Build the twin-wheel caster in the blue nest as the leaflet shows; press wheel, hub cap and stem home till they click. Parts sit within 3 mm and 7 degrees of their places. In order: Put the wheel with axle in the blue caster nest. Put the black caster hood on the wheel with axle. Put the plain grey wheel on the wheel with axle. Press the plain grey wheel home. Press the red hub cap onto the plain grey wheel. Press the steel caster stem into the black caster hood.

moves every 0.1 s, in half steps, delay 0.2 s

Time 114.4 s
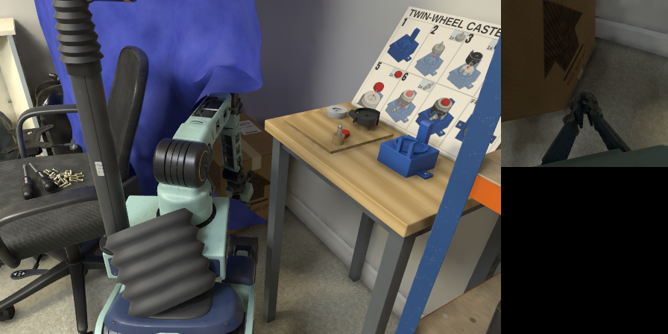C531 R501754585517589542592500462007e481606531

R522588524502492500500
R524586526502494500500
R525576521
R524562517502498500500
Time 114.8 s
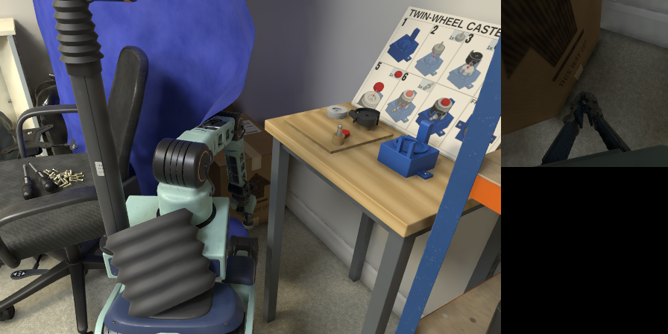C531 R504774591515589542594500466007e483627529

R517542513
R511526506
R507510505
hold
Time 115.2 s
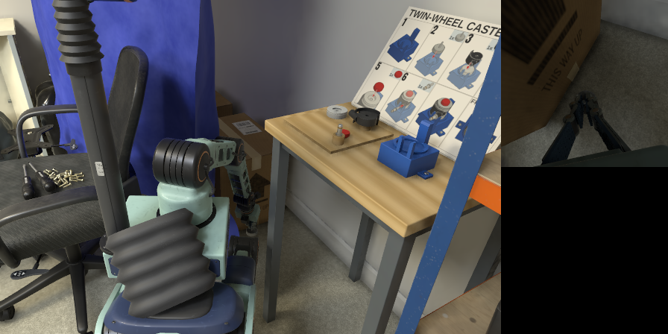C531 R508786594515589543595500468007e484647522

hold
hold
hold
hold
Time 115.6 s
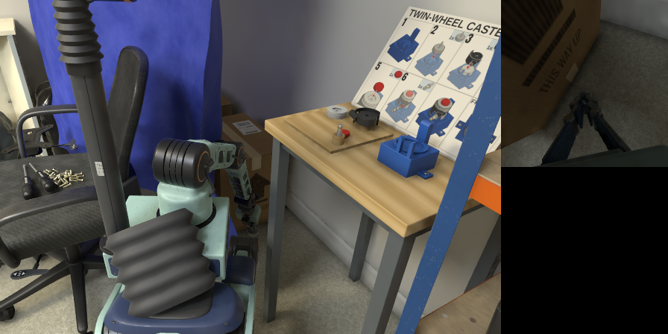C531 R509787594515589543595500467007e484649521

hold
hold
hold
hold
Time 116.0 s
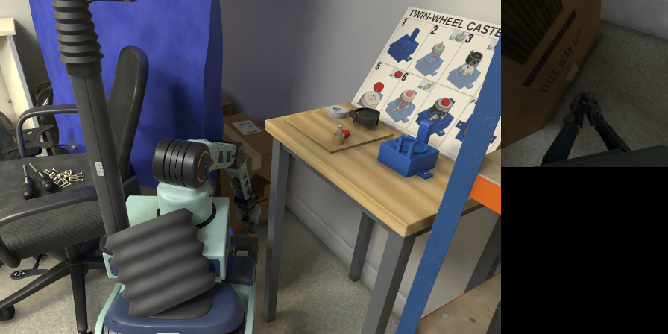C531 R509787594515589543595500467007e484649521

hold
hold
hold
hold
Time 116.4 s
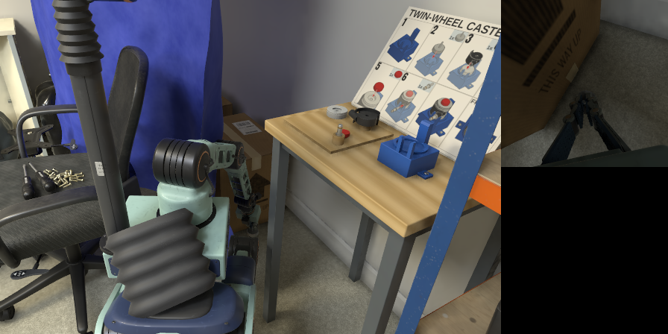C531 R509787594515589543595500467007e484649521

hold
hold
hold
hold
